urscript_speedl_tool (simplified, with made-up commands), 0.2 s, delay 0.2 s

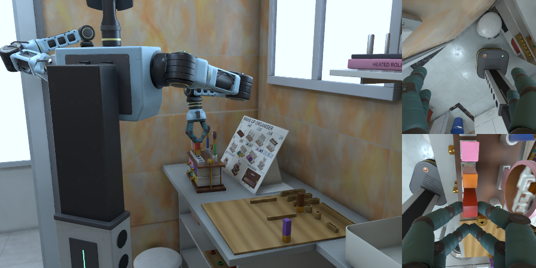R -16 355 1504, 8 98 -19, 97 -3 23, 14, tips 18 -14 131, 19 17 131, -19 6 131, -19 -5 131. L -497 117 1588, 0 100 0, 93 0 -36, 112, tips 19 66 131, 19 -66 131, -19 -66 131, -19 66 131. Base. Camera 568, 0 21 98, 100 1 0

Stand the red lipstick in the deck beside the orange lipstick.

right: speedl(in_tool([0.005, -0.001, 0.021, 0.00, 0.00, 0.00]), a=5)
right: rq_move(254)
right: set_thumb([0.000, 0.000, 0.000])
right: set_index([0.000, 0.000, 0.000])
right: set_middle([0.000, 0.000, 0.000])
right: set_ring([0.000, 0.000, 0.000])
left: speedl(in_tool([0.000, 0.000, 0.000, 0.00, 0.00, 0.00]), a=5)
left: rq_move(0)
left: set_thumb([0.000, 0.000, 0.000])
left: set_index([0.000, 0.000, 0.000])
left: set_middle([0.000, 0.000, 0.000])
left: set_ring([0.000, 0.000, 0.000])
set_base([0.000, 0.000, 0.00])
